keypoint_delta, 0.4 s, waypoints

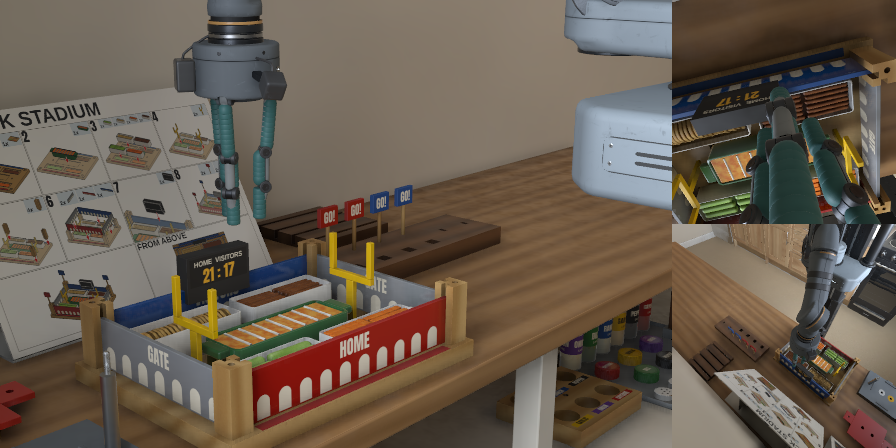R -116 301 1159, 0 100 1, 26 -1 97, 30. Base. Camera 456, 0 27 96, 100 0 0

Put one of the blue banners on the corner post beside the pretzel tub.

R579498625503499504500499495 B500500500
